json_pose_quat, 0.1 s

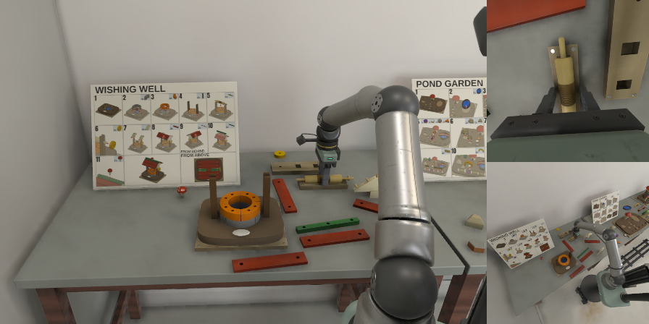R 337 -543 926, 0 0 -100, 48 -88 0, 46. Camera 71 585 1611, 40 -78 -48, -89 -45 -1
{"arm": {"position": [0.337, -0.543, 0.926], "rotation": [0.000, 0.969, 0.246, 0.001], "gripper": 0.046}}

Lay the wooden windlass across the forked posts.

{"arm": {"rotation": [0.000, 0.969, 0.245, 0.001], "gripper": 0.016}}
